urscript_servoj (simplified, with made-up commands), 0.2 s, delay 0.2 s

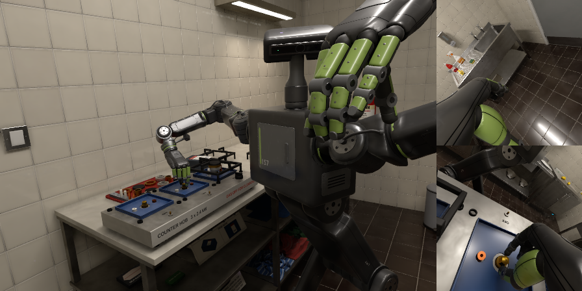R joints 67 107 -80 107 131 -85 -107, 223 -446 957, 0 2 -100, -17 99 2, 10, tips 15 29 124, 18 64 125, 7 45 72, -10 41 63, -22 40 57. L joints 27 115 16 100 115 -90 16, 324 427 1302, 0 0 -100, -100 0 0, 96, tips 15 12 123, 21 -106 124, 4 -106 125, -13 -107 122, -28 -104 102. Torso joints 430. Base. Camera 598 635 1350, -44 -87 -21, -88 46 -6
right: servoj([1.1641, 1.8727, -1.4043, 1.8604, 2.2778, -1.4826, -1.8638])
right: rq_move(227)
right: set_thumb([0.015, 0.029, 0.124])
right: set_index([0.018, 0.064, 0.125])
right: set_middle([0.007, 0.045, 0.072])
right: set_ring([-0.010, 0.041, 0.063])
right: set_little([-0.022, 0.040, 0.057])
left: servoj([0.4651, 1.9999, 0.2744, 1.7516, 1.9999, -1.5659, 0.2786])
left: rq_move(0)
left: set_thumb([0.015, 0.012, 0.123])
left: set_index([0.021, -0.106, 0.124])
left: set_middle([0.004, -0.106, 0.125])
left: set_ring([-0.013, -0.107, 0.122])
left: set_little([-0.028, -0.104, 0.102])
set_torso([0.430])
set_base([0.000, 0.000, 0.0000])

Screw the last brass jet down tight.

right: rq_move(255)
right: set_thumb([0.005, 0.039, 0.124])
right: set_index([0.026, 0.054, 0.124])
right: set_middle([0.007, 0.045, 0.071])
set_base([0.000, 0.000, -0.0002])
